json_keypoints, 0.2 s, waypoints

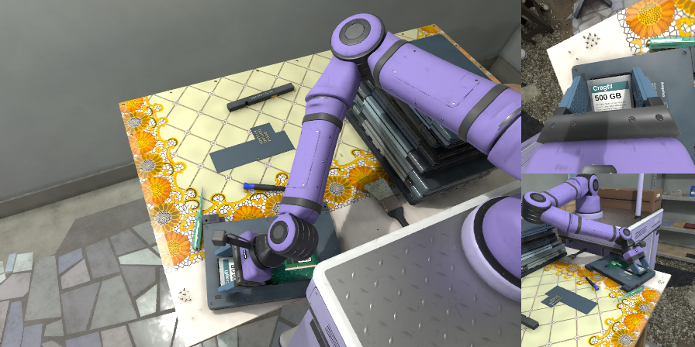R 454 421 51, 16 67 -72, 97 -24 -1, 69. Camera 214 471 798, 50 -24 -83, -39 -92 4
{"arm": {"points": [434.2, 340.2, 137.5, 410.6, 432.0, 51.4, 497.2, 410.4, 50.8]}}

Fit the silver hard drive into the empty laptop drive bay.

{"arm": {"points": [433.7, 338.0, 134.8, 414.9, 428.6, 48.6, 492.1, 409.3, 48.2]}}
